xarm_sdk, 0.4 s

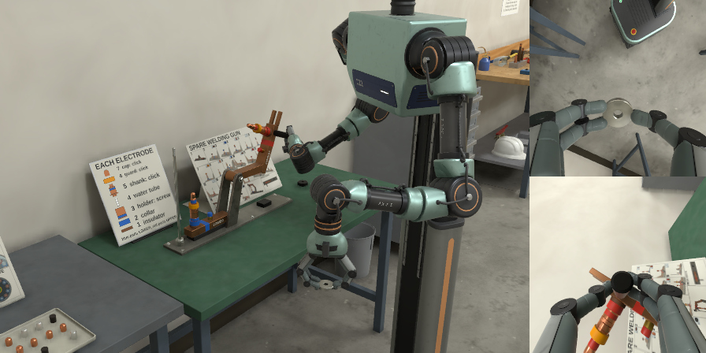R 145 -571 317, -17 -98 9, -15 -6 -99, 14, tips 0 -13 144, 12 17 148, -12 20 147. L 411 330 237, 0 1 -100, -86 51 0, 28, tips 0 25 130, 12 -21 131, -12 -20 131. Base. Camera 906 1332 940, -31 -88 -36, -94 33 -1
right.set_servo_cartesian([144.7, -571.1, 317.1, -84.8, -8.1, 169.3])
right.set_gripper_position(94)
right.move_thumb(0.0, -12.8, 143.5)
right.move_index(11.5, 16.7, 147.6)
right.move_middle(-11.5, 19.9, 147.3)
left.set_servo_cartesian([410.8, 330.3, 237.3, 179.9, 0.4, -120.9])
left.set_gripper_position(190)
left.move_thumb(0.0, 24.6, 129.7)
left.move_index(11.5, -21.3, 130.6)
left.move_middle(-11.5, -20.1, 130.5)
base.move(0.0, 0.0, 0.0)

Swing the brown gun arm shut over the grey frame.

right.set_servo_cartesian([193.8, -543.7, 380.7, -70.7, -21.2, 166.3])
right.set_gripper_position(0)
right.move_thumb(0.0, 11.0, 129.6)
right.move_index(11.5, -12.4, 133.6)
right.move_middle(-11.5, -9.4, 134.9)
left.set_servo_cartesian([411.1, 331.8, 236.6, 180.0, 0.1, -120.9])
left.set_gripper_position(90)
left.move_thumb(0.0, 9.4, 122.5)
left.move_index(11.5, -8.2, 124.4)
left.move_middle(-11.5, -7.1, 123.6)
base.move(0.1, 0.0, 0.0)
